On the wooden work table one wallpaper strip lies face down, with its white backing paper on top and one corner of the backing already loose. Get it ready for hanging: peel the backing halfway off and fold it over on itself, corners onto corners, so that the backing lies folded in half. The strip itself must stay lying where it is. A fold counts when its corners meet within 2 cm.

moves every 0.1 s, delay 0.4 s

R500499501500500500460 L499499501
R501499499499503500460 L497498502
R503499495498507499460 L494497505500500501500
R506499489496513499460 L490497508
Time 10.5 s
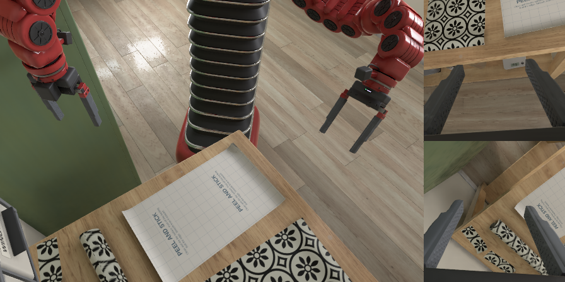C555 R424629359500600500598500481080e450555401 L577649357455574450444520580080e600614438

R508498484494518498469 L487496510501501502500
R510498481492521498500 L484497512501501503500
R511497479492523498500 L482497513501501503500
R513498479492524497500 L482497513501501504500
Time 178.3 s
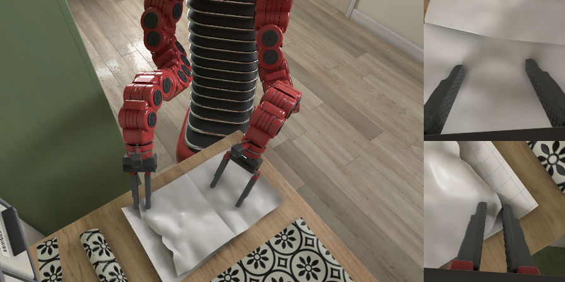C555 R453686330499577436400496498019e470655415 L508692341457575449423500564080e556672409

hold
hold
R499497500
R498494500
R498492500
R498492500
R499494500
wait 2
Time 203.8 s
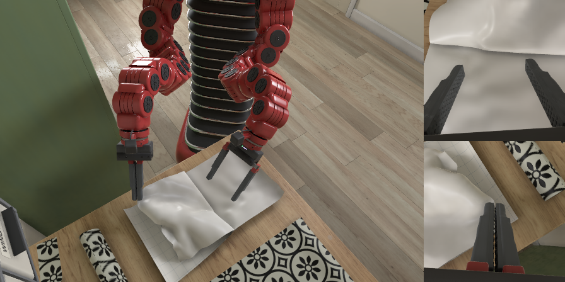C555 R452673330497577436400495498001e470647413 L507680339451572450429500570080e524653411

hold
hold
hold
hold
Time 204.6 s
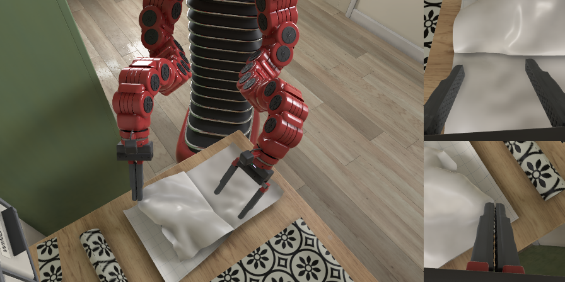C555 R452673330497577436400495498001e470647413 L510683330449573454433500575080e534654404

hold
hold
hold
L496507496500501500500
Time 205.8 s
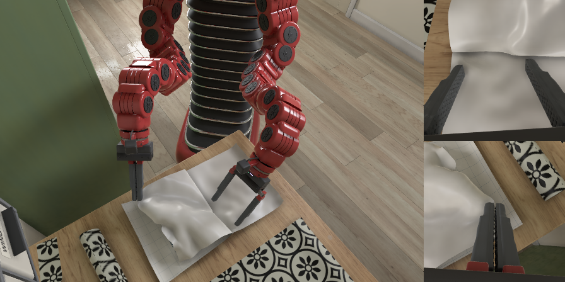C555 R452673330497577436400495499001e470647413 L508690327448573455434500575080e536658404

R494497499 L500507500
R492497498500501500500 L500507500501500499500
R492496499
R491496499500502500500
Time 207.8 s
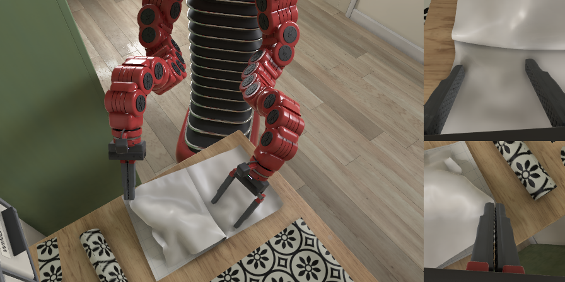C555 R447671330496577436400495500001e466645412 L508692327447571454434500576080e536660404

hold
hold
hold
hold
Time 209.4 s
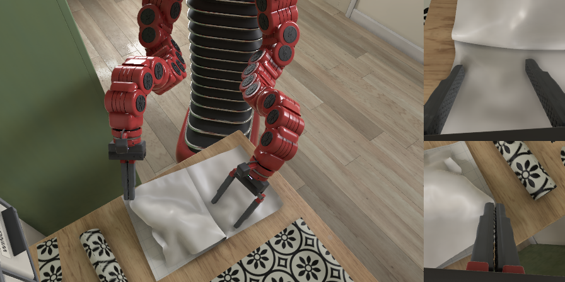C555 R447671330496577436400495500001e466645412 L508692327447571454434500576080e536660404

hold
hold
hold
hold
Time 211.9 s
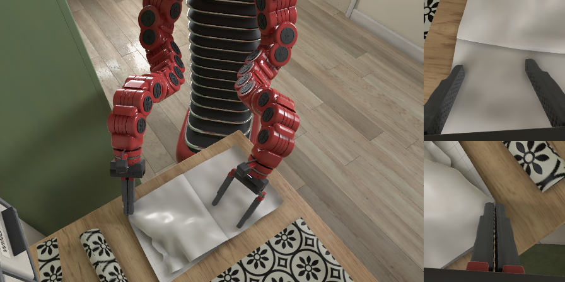C555 R444688327494577436400496504001e463656414 L509692327452571449428500569080e532660406

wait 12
R499500500500500501516
R499501501500499502500
R501502501500497503500
R504503500500494504500
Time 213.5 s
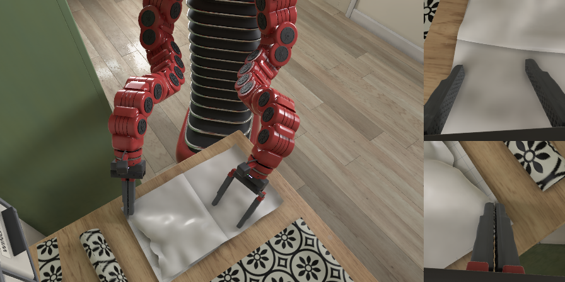C555 R444689327494577436400496505001e463656414 L509692327451571449428500569080e532660406

R506503499501493506500
R506504498501492507500
R505505499
R502506500
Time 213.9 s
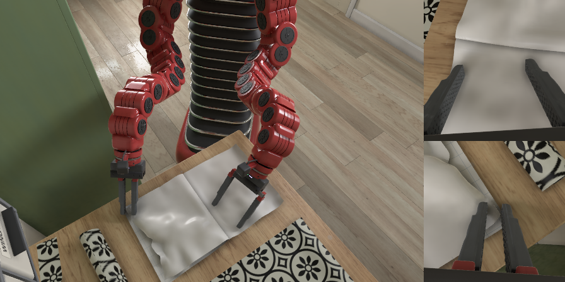C555 R443689327493576436400494503017e464657414 L509692327452571449428500569080e532660406

R497505501500498501500
R493503501
R488502502500500500500
R485501503
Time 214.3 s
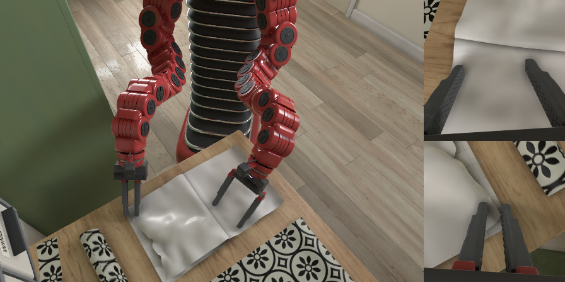C555 R445691327493577436401487495017e464657414 L509692326452571449427500569080e532660406

R482501503500502501500
R481501503
R482502503501502501500
R481502503501503501500
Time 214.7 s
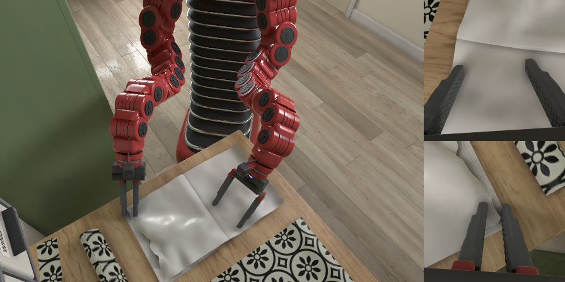C555 R443692327494576436401487494018e463658414 L509692327452571449427500569080e532660406

R487500503
R490497502
R494490502500500500500
R500480502500499500500
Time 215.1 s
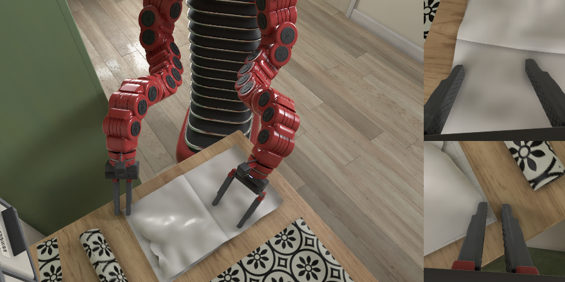C555 R438692328493576436401487496018e460658414 L509692327452571449427500569080e532660406

R507469504500498500500
R513463506
R512471505500498500500
R508483503
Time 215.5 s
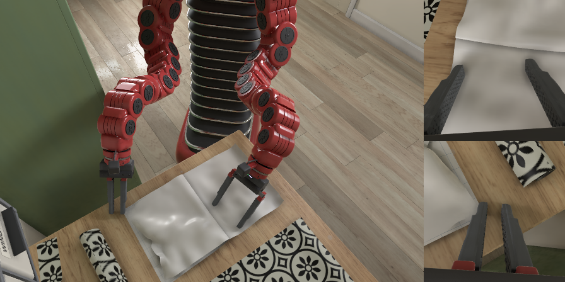C555 R435690329492576436401487497017e458658414 L509692326452571449427500569080e532660406

hold
hold
hold
hold
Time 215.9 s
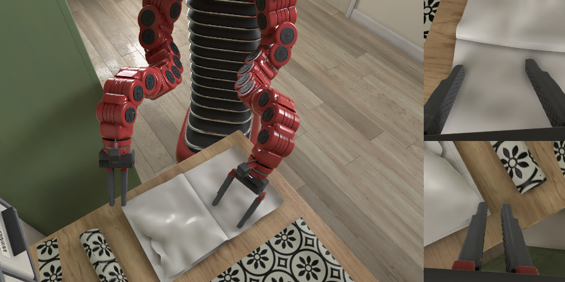C555 R438680330493576436401487495017e461653413 L509692326452571449427500569080e532660406

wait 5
R510496491499498500482
R521494482497496500500
R533491471495494499500
R541490465494492499500
R546490461493492498500
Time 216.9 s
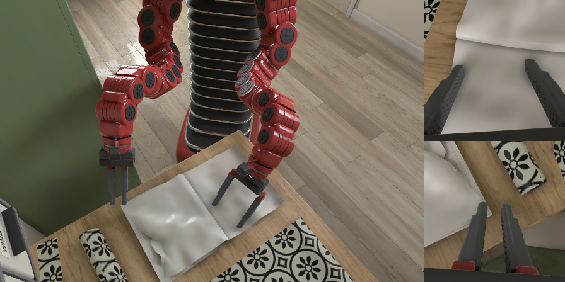C555 R438680330494576436401487494017e461652413 L509692326452571449427500569080e532660406

R548490460492492498500
R547497460491495495500
R546504461490498493500
R539507465491500493500
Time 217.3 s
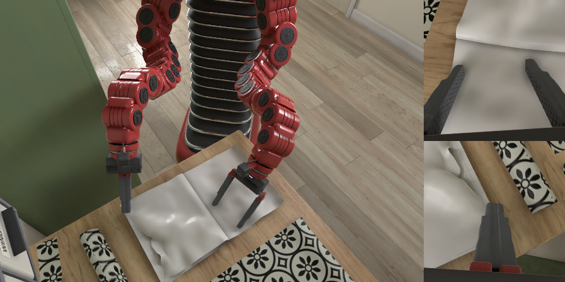C555 R446677322497574433401487490000e461650411 L509692326452571449427500569080e532660406

R533509470492501493500e507508488
R526507475493501494500e512515488
R520507482495501495500e514519488
R515504487496501497500e513516491
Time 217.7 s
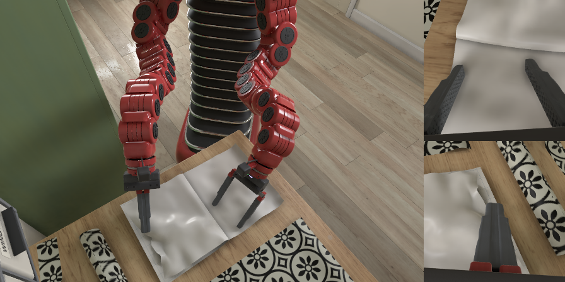C555 R461676309504568427402489485000e461646406 L509692326452571449427500569080e532660406

R512504491e512513493
R511506492e511509494 L502507501
R509502492497500499500e509505496
R507496494497501499500
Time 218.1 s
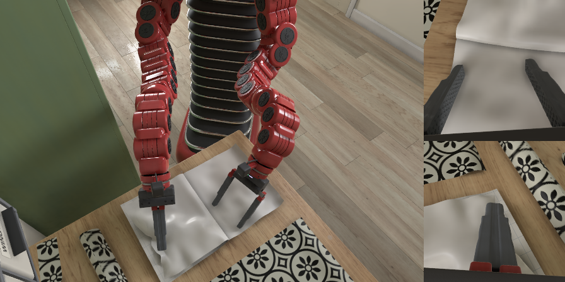C555 R470679300508562422401495486000e463650402 L509692326452571449427500569080e532661406

hold
hold
R500497500
hold
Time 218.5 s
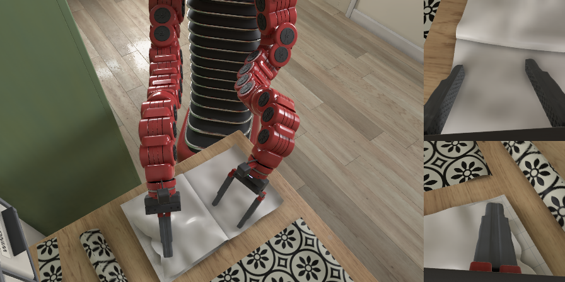C555 R474682297509560421401497486000e467653399 L509692326452571449427500569080e532661406

hold
hold
R500500500
hold
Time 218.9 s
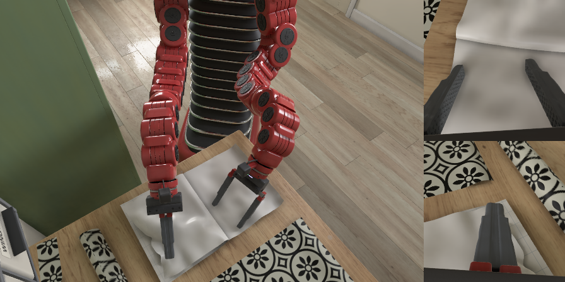C555 R474680296509559420401497487000e468653399 L509692327452571449427500569080e532661406

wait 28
R505508500501500500500
R509516499502500500500
R512524498
R512525498502500501500
R509520499502500501500
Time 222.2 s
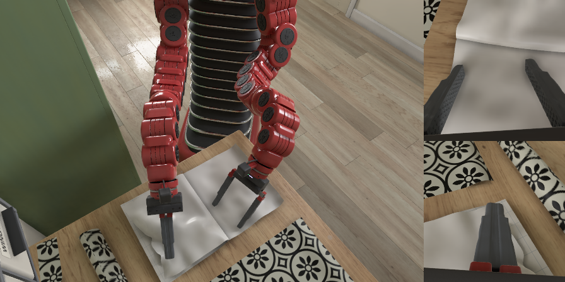C555 R474680296508559420401497488000e468653399 L510692326452571449427500569080e532661406

hold
hold
hold
hold
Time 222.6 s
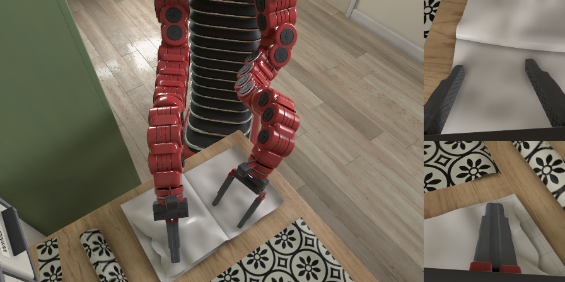C555 R478688295508561421401497488000e471654399 L510692326452571449427500569080e532661406

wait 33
R500504500
R500508500
R500510500
R499509500499500500500
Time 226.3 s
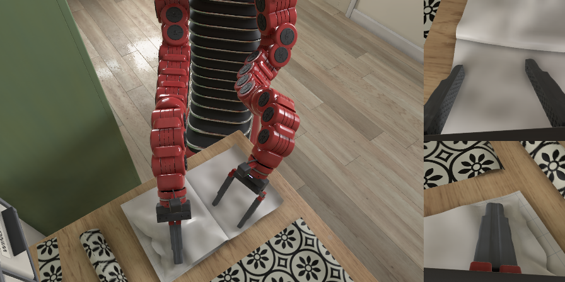C555 R479689295508561421401497487000e471654399 L510692326452571449427500569080e532661406

R498507497
R497504495498501499500
R496502492497501499500
R494502491497502500500
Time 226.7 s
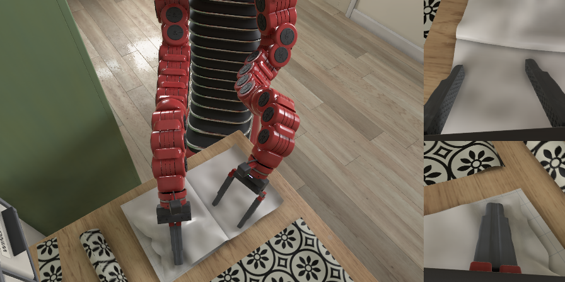C555 R479691295508561421401497488000e471655399 L510692326452571449427500569080e532661406

R494502490497501500500
R494502492
R495502494
R496502496
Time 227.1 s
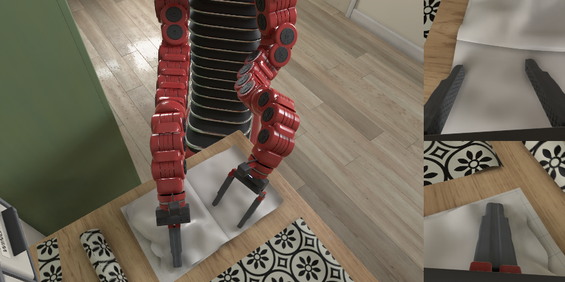C555 R478692293508559419401497488000e471656398 L510692327452571449427500568080e532661406

hold
hold
hold
hold
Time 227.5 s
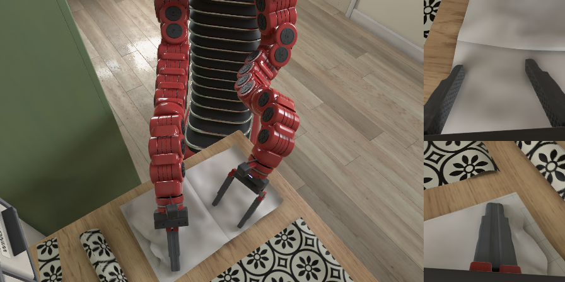C555 R477692292508557418401497489000e470655397 L510692326452571449427500568080e532661406

hold
hold
hold
hold
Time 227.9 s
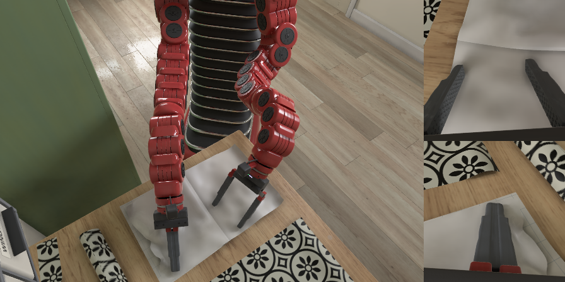C555 R477692292508557418401497488000e470655397 L510692326452571449427500568080e532661406

hold
L502503501
L502499501
L503492502
L504484504
L504473505
L503466505500501500500
L498469501500505500500
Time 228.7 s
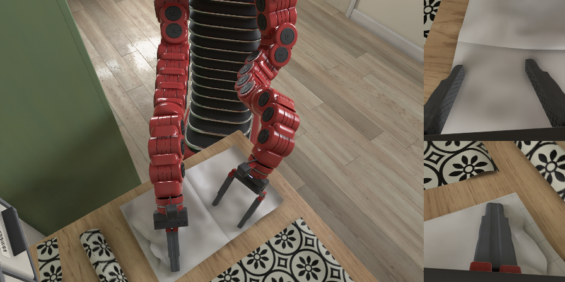C555 R477692291508557418401497489000e470655397 L510692327452572449427500568080e532660406

L491476496500509500500e517484482
Re500496497 L485488491500513500500e526489479
L482497490500515500500
L483502490500514500500
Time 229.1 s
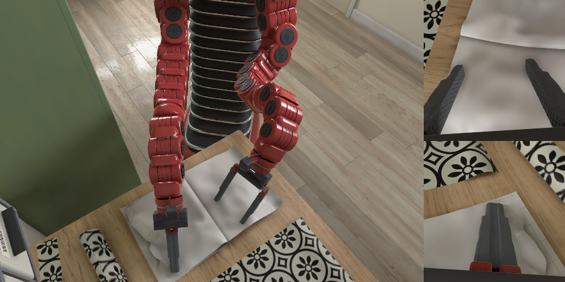C555 R477692291508557418401497489000e470655397 L511684328452572450427500569080e532655405

L487504493500511501500
L492503497500507501500
hold
hold
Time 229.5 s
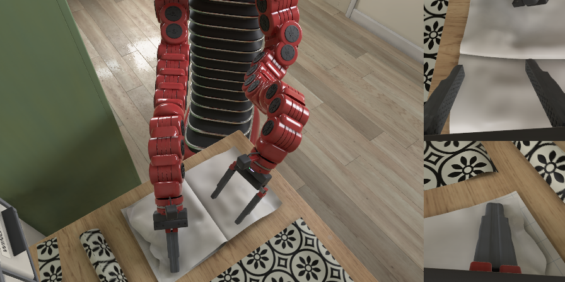C555 R477692291508557418401497489000e470655397 L506680325447573457438501578080e540651398

hold
hold
hold
hold
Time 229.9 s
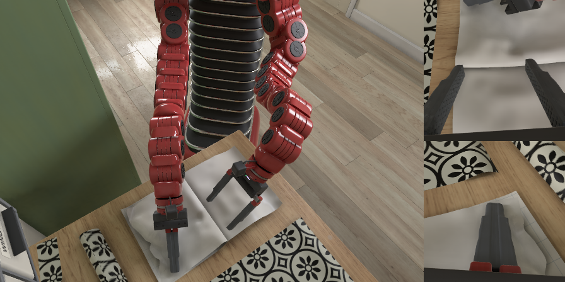C555 R477692291508557418401497489000e470655397 L504681323443572461444500583080e544650396

L499500500
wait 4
Le500503496
L500500500e500507494
Le500509493
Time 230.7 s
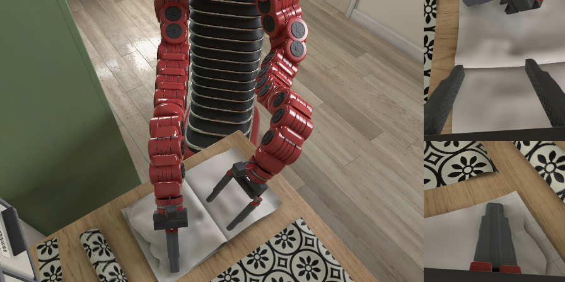C555 R477692291508557418401497489000e470654397 L504682323443572461444500583080e544650396

Le501510492
Le503510492
Le505509492
Le506509492
Le509510492
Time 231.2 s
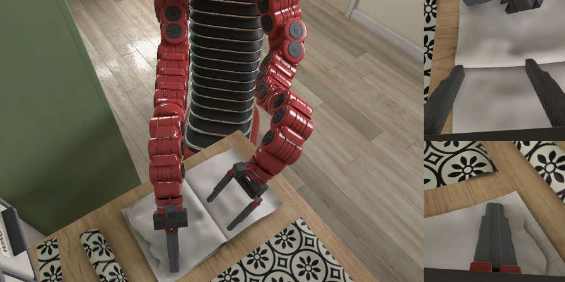C555 R477692291508557418401497489000e470655397 L504682323442572461444500583080e544653394

Le511509492
L499497500e511505493
Le513506494
hold
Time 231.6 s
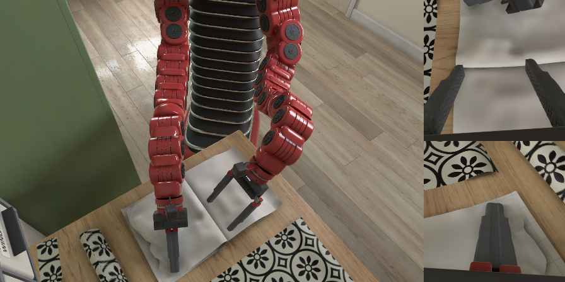C555 R477692291508557418401497489000e470655397 L504682323442572462444499583080e545656393

Le512501495
hold
L500499501e512499497
Le510498498
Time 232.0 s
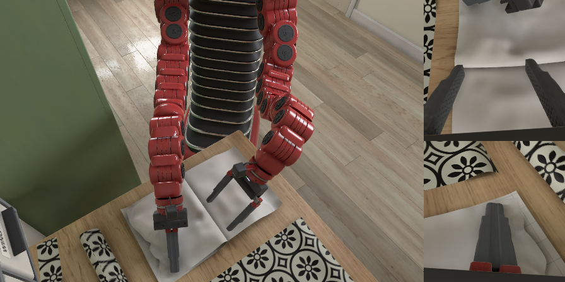C555 R477692291508557418401497489000e470655397 L504682323442572461444500583080e547657392

hold
Le508495499
hold
Le507492501
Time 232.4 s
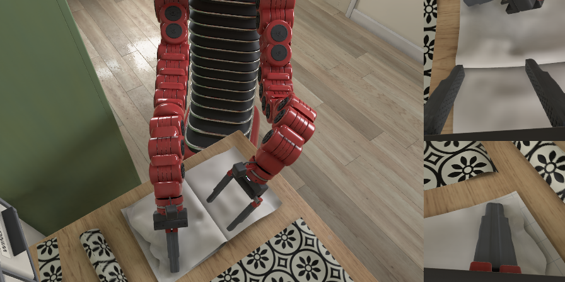C555 R477692291508557418401497489000e470654397 L504682323443572461444500583080e552658391

L499498500500500500500
Le504489502
hold
Le499489505
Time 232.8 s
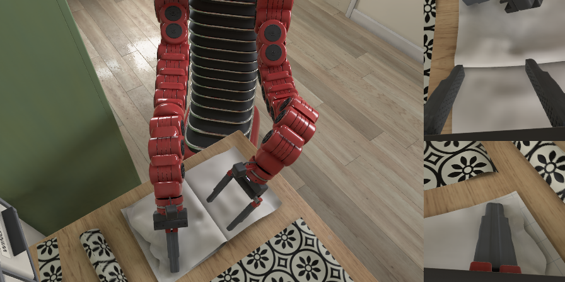C555 R477692291508557418401497489000e470654397 L504682323443572462444500583080e554656391

L500499500e498490505
L497504497498500501500e496496505
L492511494497500504500e495507504
L488519492496500506500
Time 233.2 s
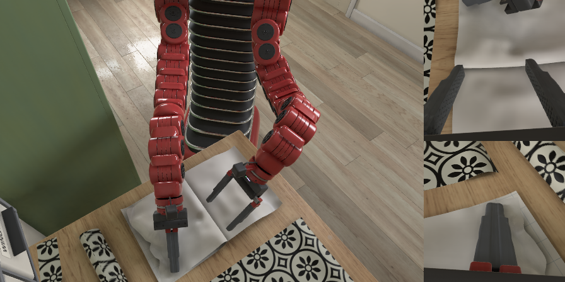C555 R477692291508557418401497489000e470654397 L504682323442572462444499583080e555654392

L486522490495500507500
L488523492495500505500
L493522495
L497518498
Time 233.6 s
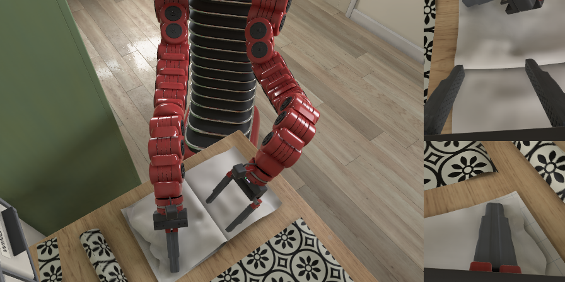C555 R477692291508557418401497489000e470654397 L503683322441571462445499583080e555653393

hold
L499499503
L499490505500500500500
L492488513500499500500
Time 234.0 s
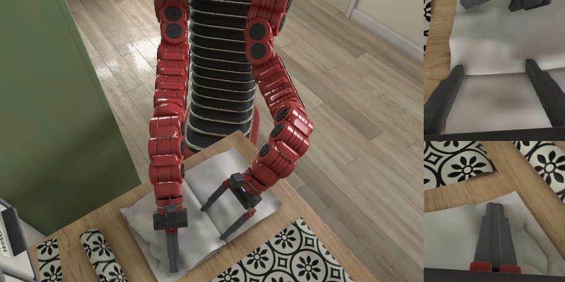C555 R476692291508557418401497489000e470654397 L499691319437565458445500583080e553660395

L482491523
L479501525
L485512518
L493513509
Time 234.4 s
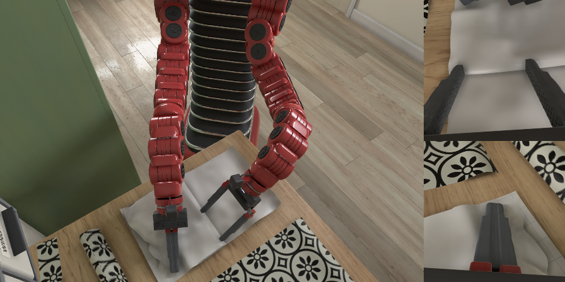C555 R476692291508557418401497489000e470654397 L499691320437565458445500583080e554661395

L498509503
L500498503
L500490506
L493488514501500500500
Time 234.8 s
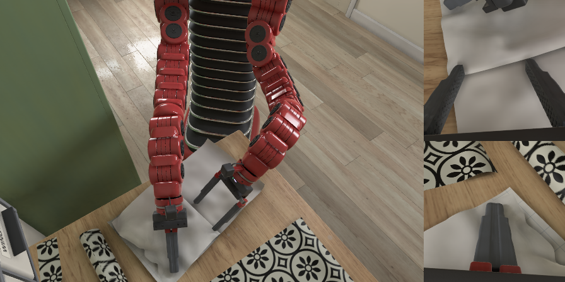C555 R476692291507557418401497489000e470654397 L494691326437565457444501583080e554663399

L483491524500499500500
L481501524
L485512517
L492513508
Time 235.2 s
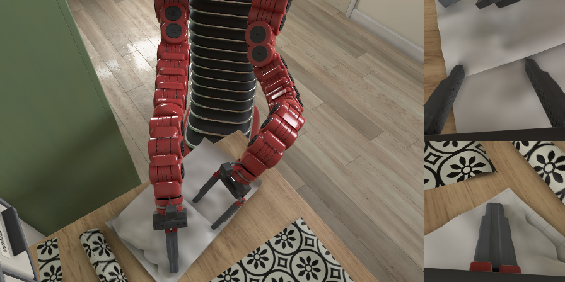C555 R476692291507557418401497489000e470654397 L494691328437565457444500583080e555663401

hold
L499498504
L500490507
L493487515
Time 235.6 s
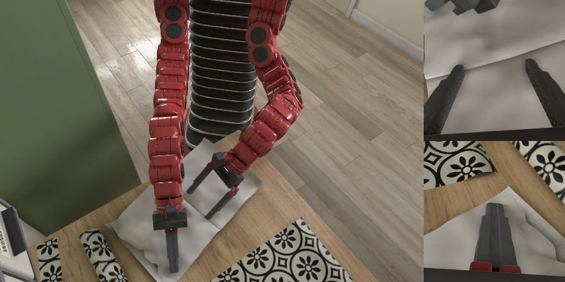C555 R476692291507557418401497489000e470654397 L489691334438565456443501582080e555665404

L483491524501500500500
L481502524e497502510
L486512517e497507509
L494514508e500506506
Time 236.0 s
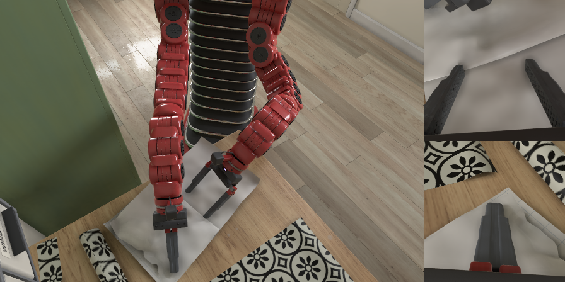C555 R476692291507557418401497489000e470654397 L488691335437564456443500582080e555666404

L498509503500500500500e499505503
L501498503
L505489504
L514478505
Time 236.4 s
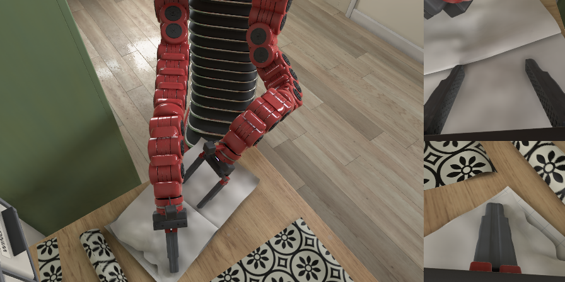C555 R476692291507557418401497489000e470654397 L484691342438565456443500582080e555666407

L525467504
L533463501
L538462497
L541465491
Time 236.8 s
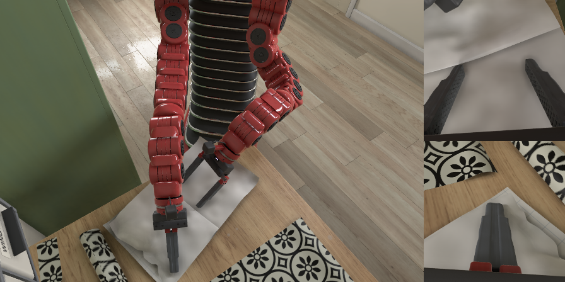C555 R476692291507557418401497489000e470654397 L484691343437564456443500582080e556666408

L543468487
L538472486
L530479489
L519487493
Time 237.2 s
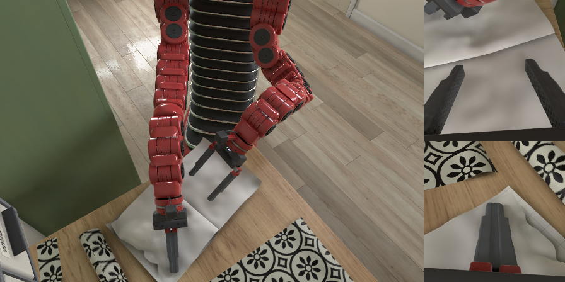C555 R476692291507557418401497489000e470654397 L493681343438564456442500582080e563660407

hold
hold
hold
hold
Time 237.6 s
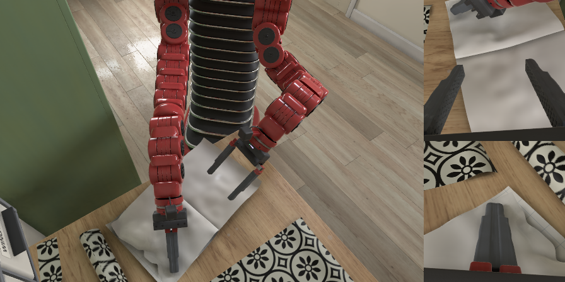C555 R476692291507557418401497489000e470655397 L506672339437565456443500582080e571654404

hold
hold
hold
Le495506495
Le493509493
